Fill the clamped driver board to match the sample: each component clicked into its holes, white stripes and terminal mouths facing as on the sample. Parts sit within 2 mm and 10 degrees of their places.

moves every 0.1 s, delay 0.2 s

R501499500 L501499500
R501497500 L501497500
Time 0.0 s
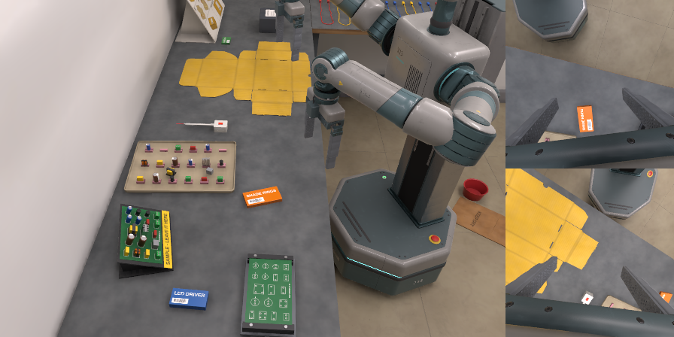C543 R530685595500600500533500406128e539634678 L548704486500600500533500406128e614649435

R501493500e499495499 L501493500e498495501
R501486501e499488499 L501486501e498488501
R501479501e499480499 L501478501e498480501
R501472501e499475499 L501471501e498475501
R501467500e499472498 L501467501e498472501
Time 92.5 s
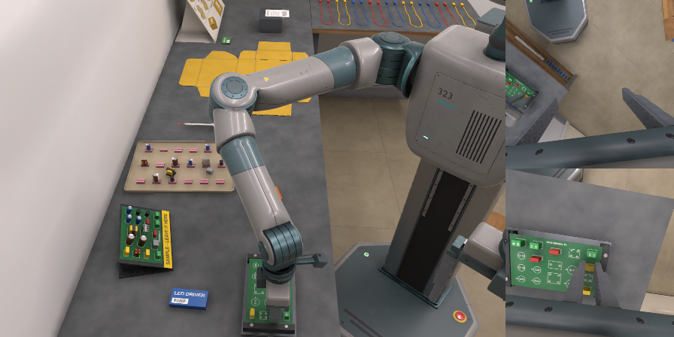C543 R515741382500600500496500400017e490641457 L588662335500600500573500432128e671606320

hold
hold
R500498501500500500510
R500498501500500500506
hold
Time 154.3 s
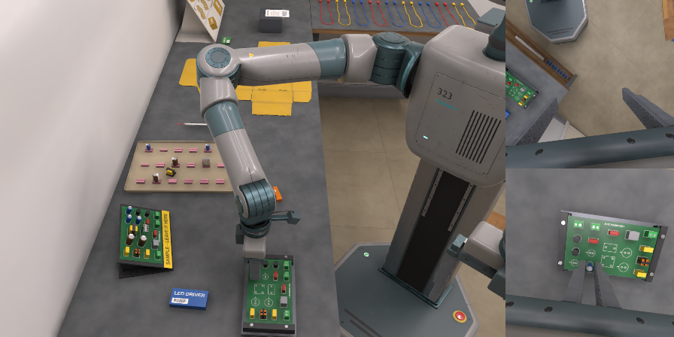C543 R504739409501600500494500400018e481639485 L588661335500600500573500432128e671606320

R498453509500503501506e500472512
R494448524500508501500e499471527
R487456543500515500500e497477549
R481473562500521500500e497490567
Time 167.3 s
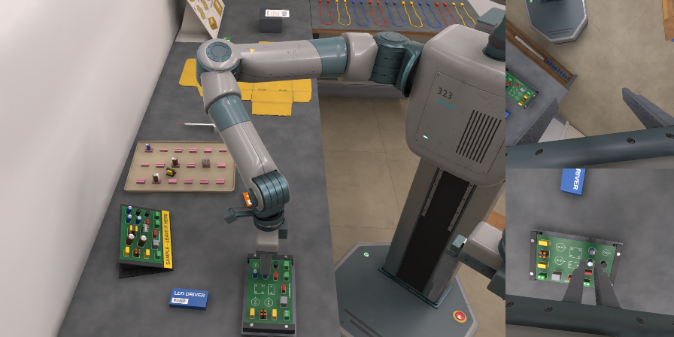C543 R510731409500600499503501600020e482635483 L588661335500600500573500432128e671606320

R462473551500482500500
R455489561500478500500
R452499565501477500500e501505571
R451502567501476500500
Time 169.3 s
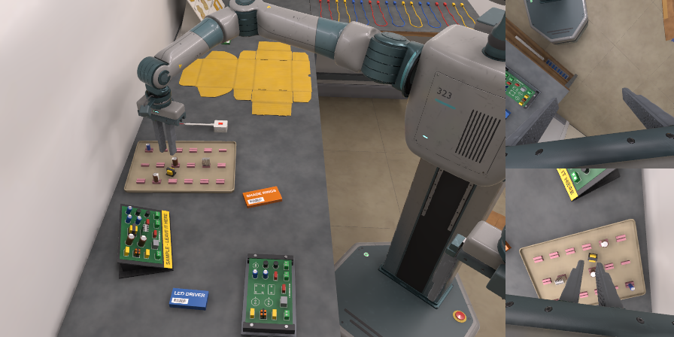C543 R438721504501600499408501539024e498640564 L588661335500600500573500432128e671606320

R456511560501478501500e491498484
R463521550501482501500e487502479
R471532537501486502500e486506477
R482538523501491502500e486508478
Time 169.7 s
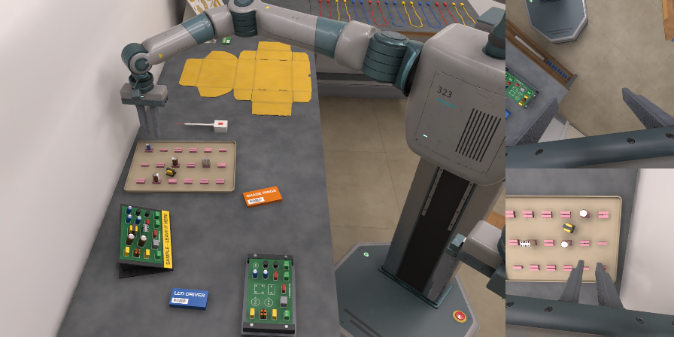C543 R422723525502600499401502514024e497640563 L588661335500600500573500432128e671606320

R490536511
R496527504
hold
R501505500
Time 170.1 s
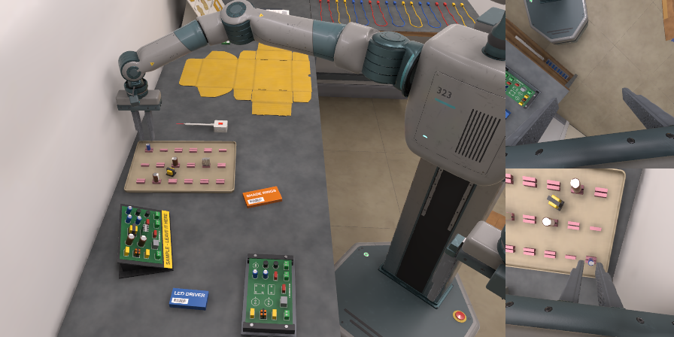C543 R414736536501600499400501500024e493642556 L588661335500600500573500432128e671606320

hold
hold
hold
hold
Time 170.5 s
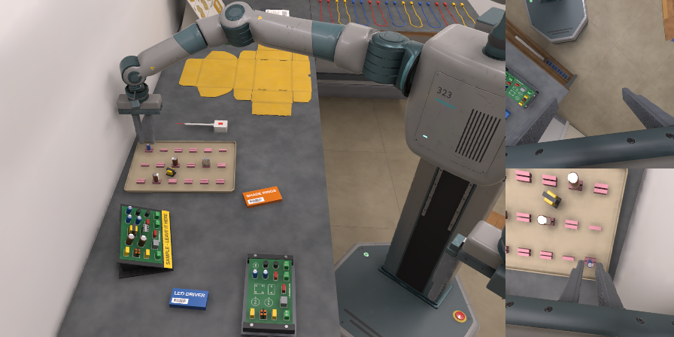C543 R414739536500600500400500500024e493643555 L588661335500600500573500432128e671606320

hold
R502498499
hold
R502497499
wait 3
R501504499
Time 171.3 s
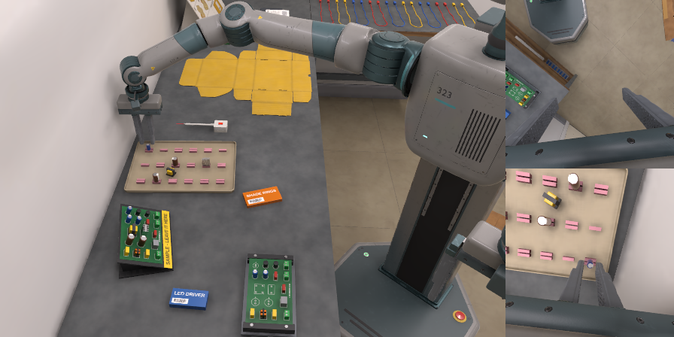C543 R414738536500600500400500500024e493643555 L588661335500600500573500432128e671606320

R501509500
R501513500
R501512500
R502508500
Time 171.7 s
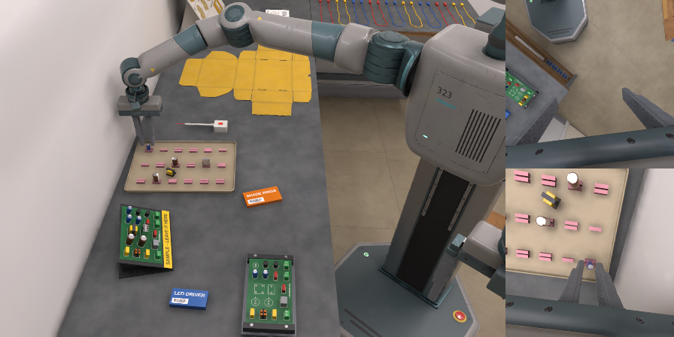C543 R414740535500600500400500500024e492643555 L588661335500600500573500432128e671606320

R502503500500500500476
hold
hold
hold
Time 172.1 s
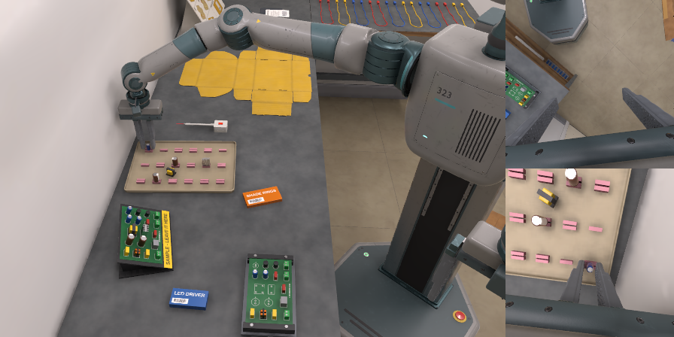C543 R414743535500600500400500500023e492644553 L588661335500600500573500432128e671606320

R501497500
R501488500
R501477500
R502460499
R506449495500501500500
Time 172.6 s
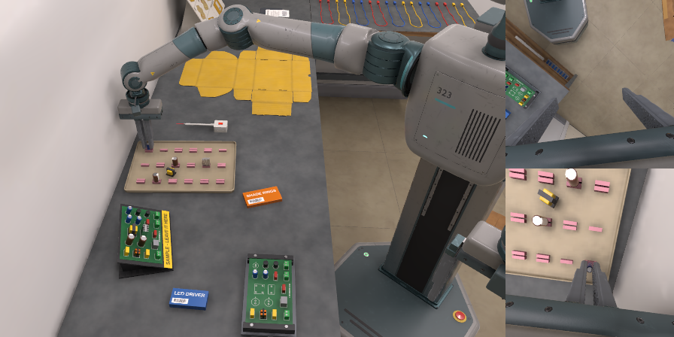C543 R414743535501600500400501500012e492644553 L588661335500600500573500432128e671606320

R516445482500507500500
R527451467500513500500
R538466452500519500500
R546481442500522499500
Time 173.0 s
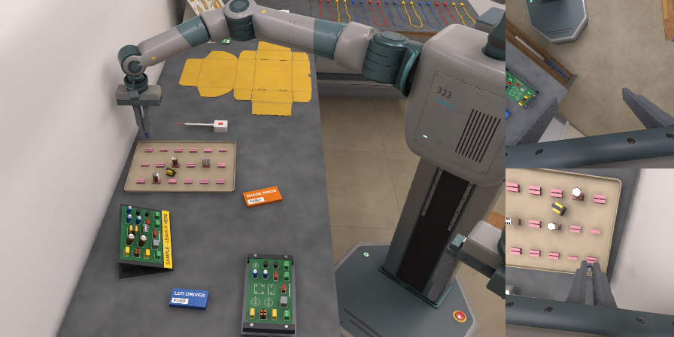C543 R416727532500600500400500504012e495641559 L588661335500600500573500432128e671606320

R550492437500525499500
R552496434499526499500
R552498434499526499500e495495492 Le498501500
R553498434499526499500
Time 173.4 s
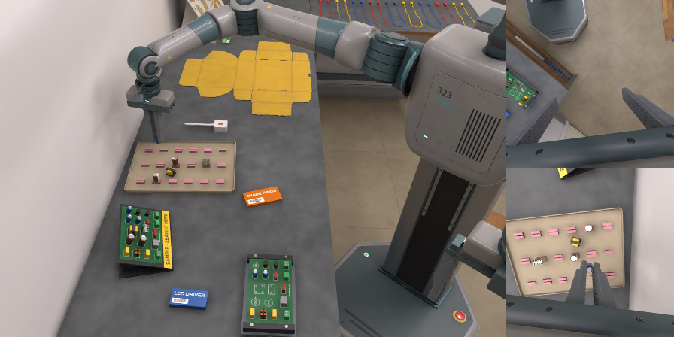C543 R428720517499600500403499525012e498640564 L588661335500600500573500432128e671606320

R552498434499526499500
R553498434500526499500
R553499434499526499500
R553499434499525499500e481489464
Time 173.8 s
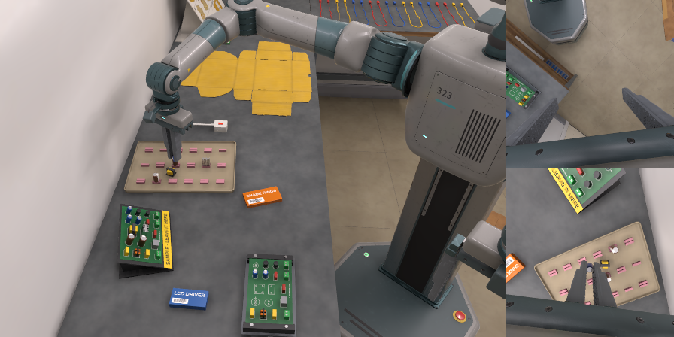C543 R446720493499600500417499555012e497638562 L588661335500600500573500432128e671606320

R553499434499525499500e480487459
R552498434499526499500e479486453
R552498434500526499500e479488449
R552498435500526499500e480487444
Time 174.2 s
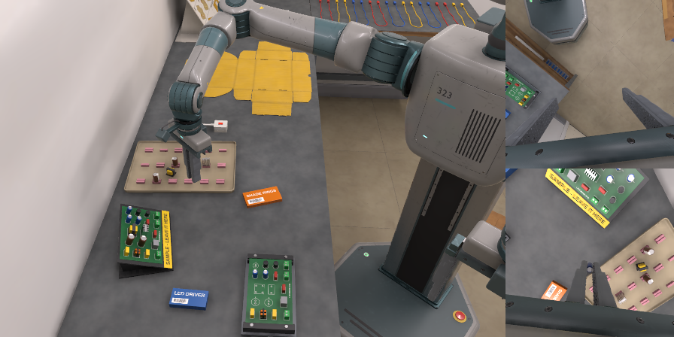C543 R463719471499600500436499577012e491635552 L588661335500600500573500432128e671606320

R552498435500526499500
R552498435499526500500
R552498435499526500500
R551499436499525500500e490491428
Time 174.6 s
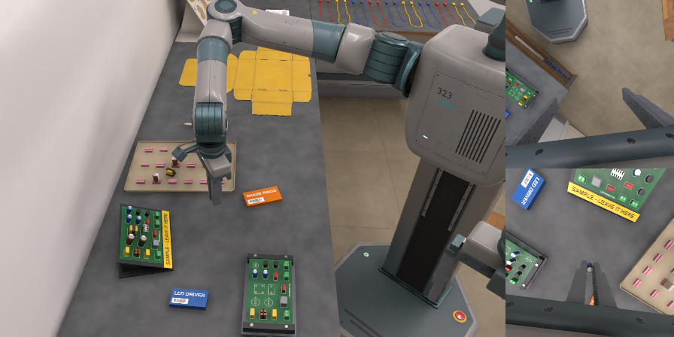C543 R479719449500600501461499592012e484631534 L588661335500600500573500432128e671606320

R549504439499524499500e494493426
R544510444499522499500
R536521455499518500500
R526531468499513500500
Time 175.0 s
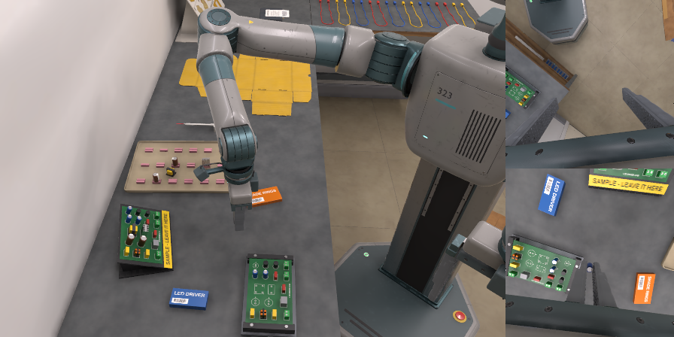C543 R495720428500600500489500599012e481628512 L588661335500600500573500432128e671606320

R517536481499508500500
R509537490
R504531496500502500500
R501525499
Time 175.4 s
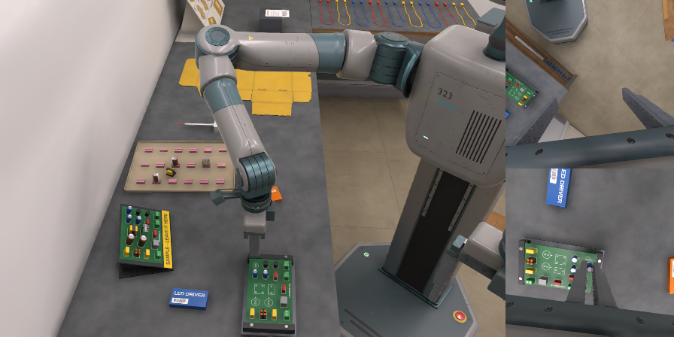C543 R503728418500600500503500600012e480631495 L588661335500600500573500432128e671606320

R501515500
R501507501
hold
hold
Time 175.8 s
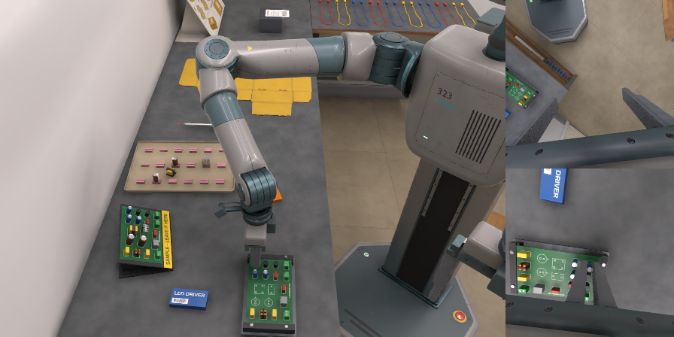C543 R504738417500600500505500600012e480637491 L588661335500600500573500432128e671606320

hold
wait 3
R500499502
hold
hold
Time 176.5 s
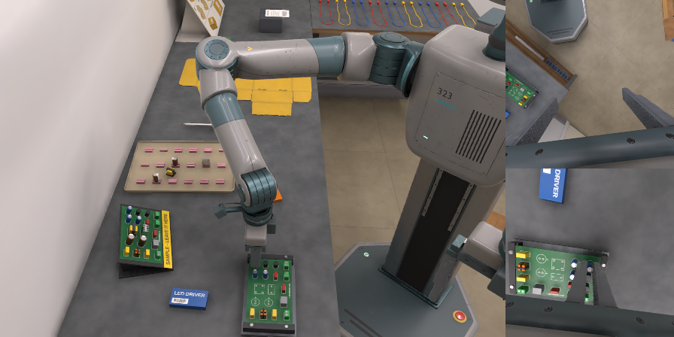C543 R504738417500600500504500600012e480637492 L588661335500600500573500432128e671606320

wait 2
R500501500499500500500
R500502500
R500504500
R501504500
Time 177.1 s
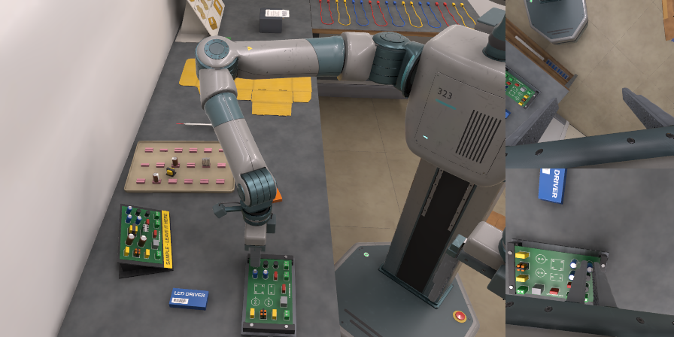C543 R504738417500600500504500600012e480637492 L588661335500600500573500432128e671606320

R501503501500499500500
hold
hold
hold
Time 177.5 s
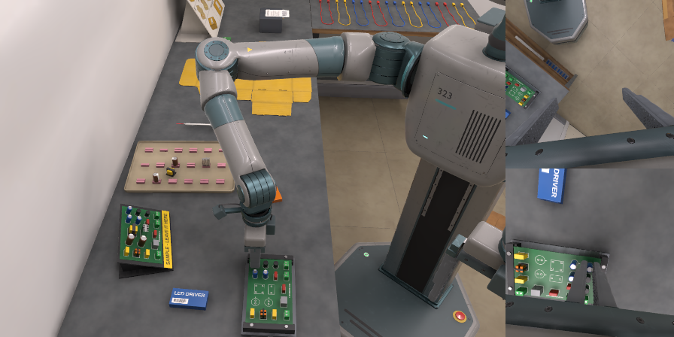C543 R504739417500600500504500600012e480638492 L588661335500600500573500432128e671606320

R501502500
R501505500
R501507500e500502496
R501509501
R501510501
R501509501
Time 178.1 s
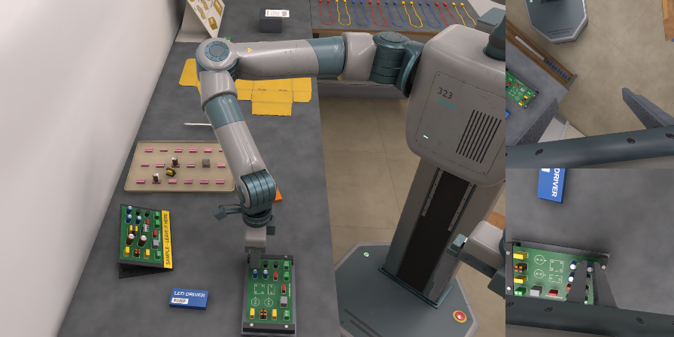C543 R504740417500600500504500600012e480638492 L588661335500600500573500431128e671606320

R501503501
R501499501
R501497501
hold
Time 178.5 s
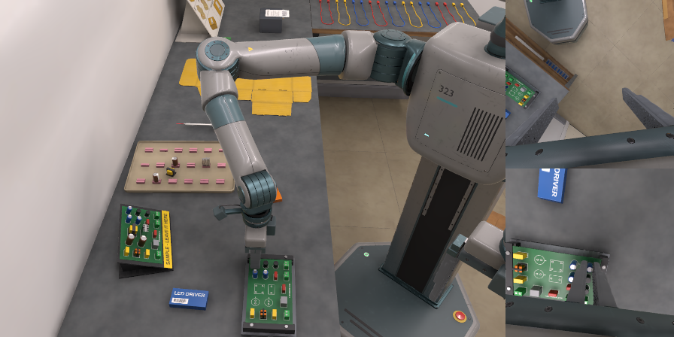C543 R504740417500600500504500600012e480638491 L588661335500600500573500432128e671605320

hold
hold
hold
hold
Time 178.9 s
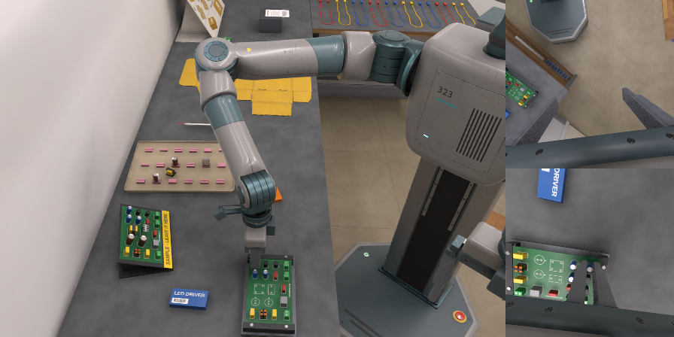C543 R504740417500600500504500600012e480638492 L588661335500600500573500432128e671605320

R501497501500500500510
R501497501500500500506
hold
hold
R500495500
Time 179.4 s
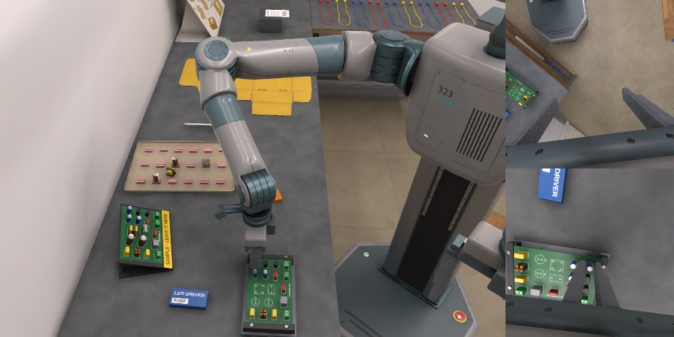C543 R504739417500600500504500600018e480638492 L588661335500600500573500432128e671605320

R500486500
R500474500
R501462501
R497454507500498500519
R489449518500494500500
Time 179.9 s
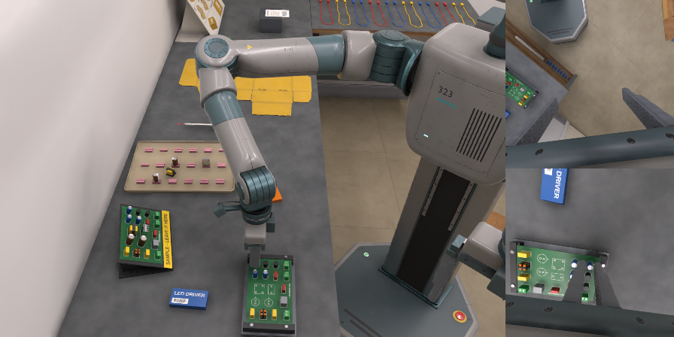C543 R504736417500600500504500600018e480636493 L588661335500600500573500432128e671605320

R477456533500488500500e500480544
R466473548500482500500e501489558
R458489558500478500500e503499565
R454499563501477500500e506506566
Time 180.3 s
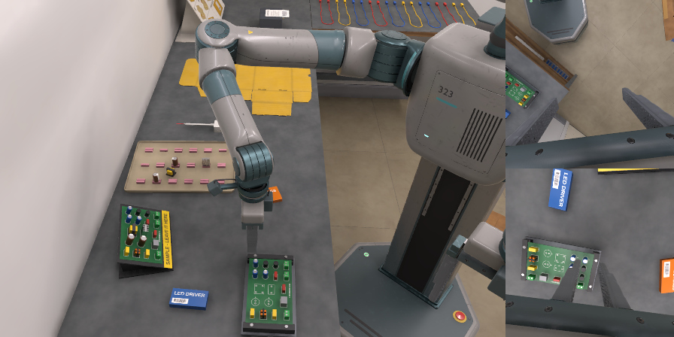C543 R501721421500600499498501600037e480629501 L588661335500600500573500432128e671605320

R453502564501476500500e509508565
R454503563501476500500e512509563
R454502563500476500500e514511558
R454503564500476500500e516512554
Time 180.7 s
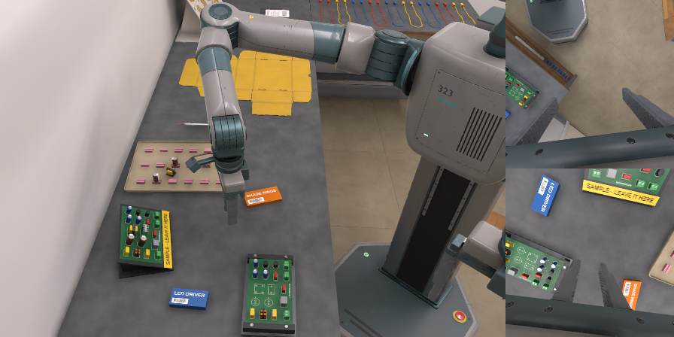C543 R486719441500600499473501596037e482629524 L588661335500600500573500432128e671605320

R454503564500476501500e517512549
R454503564500476501500e518511545
R454502564501476501500e518511541
R454502564501475501500e517508534
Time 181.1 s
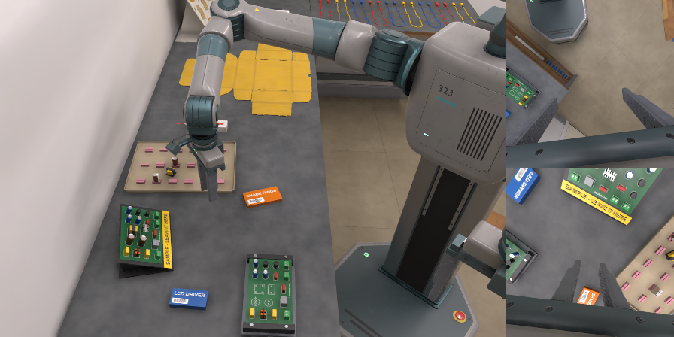C543 R471720461501600499448501585037e487633543 L588661335500600500573500432128e671605320

R454502563501475501500
R454502563500475501500
R456507561500477501500
R459514557501479501500
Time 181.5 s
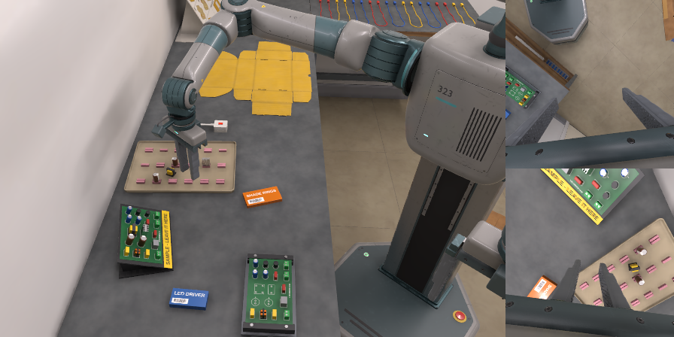C543 R455721482501600499426501568037e494636557 L588661335500600500573500432128e671605320

R466524547501482501500
R475534534501487501500
R485538521500491501500
R493535510
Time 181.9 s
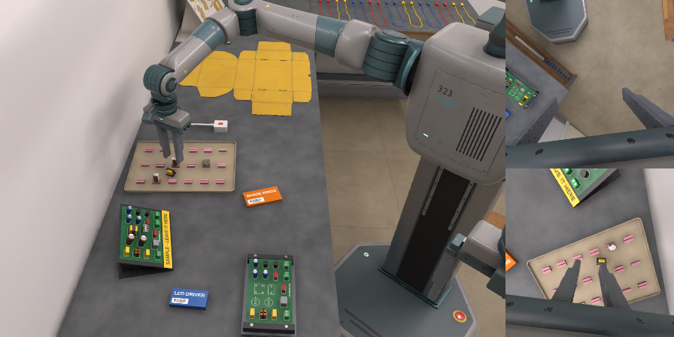C543 R441725501501600499412501548037e497639563 L588661335500600500573500432128e671605320

R498525504
hold
R501504500
hold
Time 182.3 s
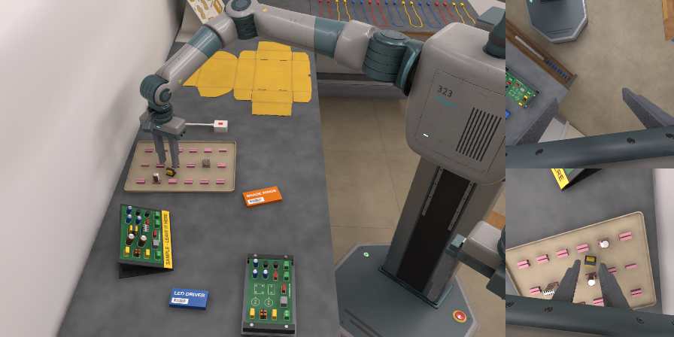C543 R437737507501600499409501541037e496641561 L588661335500600500573500432128e671605320

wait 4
R502498499
hold
hold
hold
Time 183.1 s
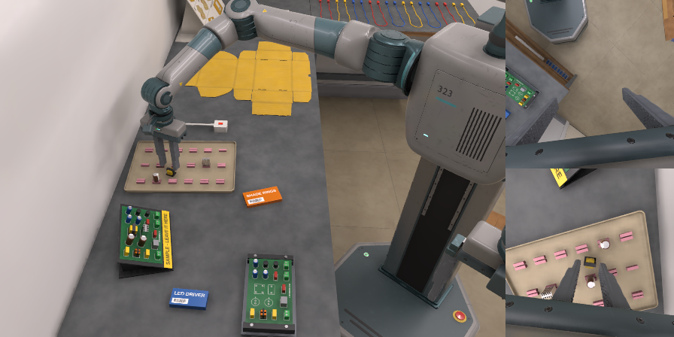C543 R437738507500600499409501541037e496641561 L588661335500600500573500432128e671605320

R501506500501500500500
R501512500
R501517500
R501515500
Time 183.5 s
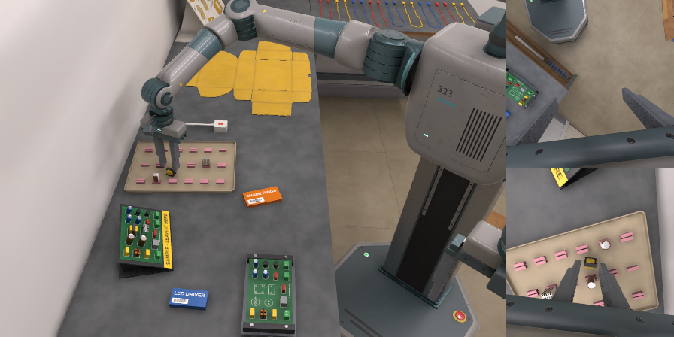C543 R437739506500600500409500541037e496641561 L588661335500600500573500432128e671605320

R501510500
R501504500500500501463
hold
hold
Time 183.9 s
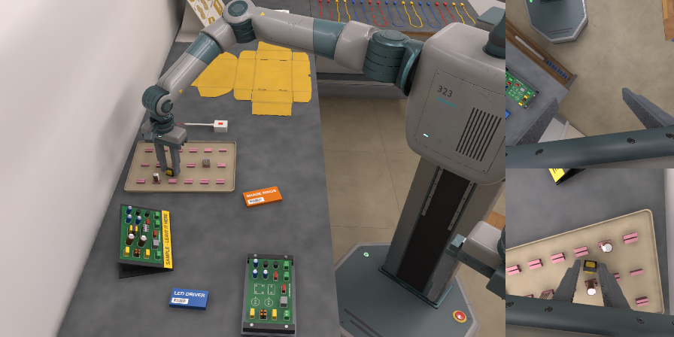C543 R437744506501600500409500541037e495642559 L588661335500600500573500432128e671605320

hold
R501497500
R501488500
R502476500
R503459499500499500500
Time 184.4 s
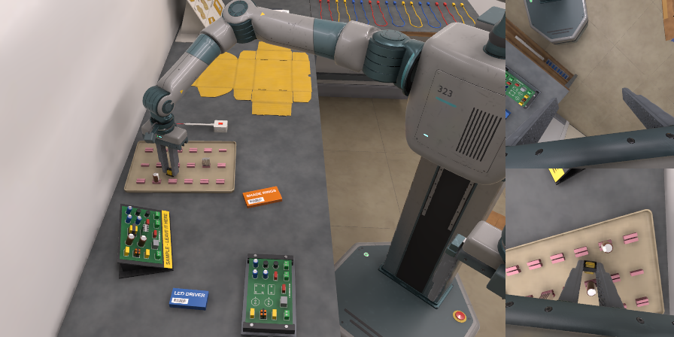C543 R437744506500600500409500540025e495642559 L588661335500600500573500432128e671605320

R506447494500497500500
R515445479500489500500e502489503 Le498500500
R526451462500480499500
R536467446500472499500
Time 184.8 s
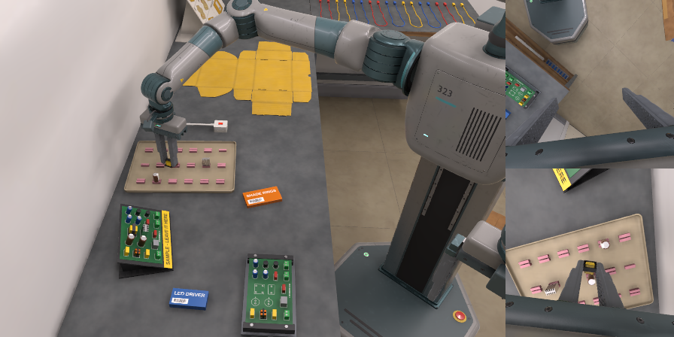C543 R437734506500600500408500540025e497640562 L588661335500600500573500432128e671605320

R543481436501467499500
R546492432500464500500
R548496430500463500500e480489461
R549497430499463499500e479489456
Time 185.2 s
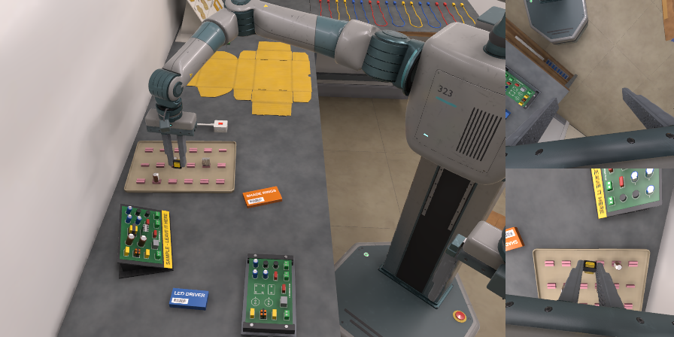C543 R448721488500600501400500509025e495637559 L588661335500600500573500432128e671605320

R549496429499463499500e478488449
R548496429500463499500e479488446
R548497430500463500500e480489439
R548497430500463500500e482491435
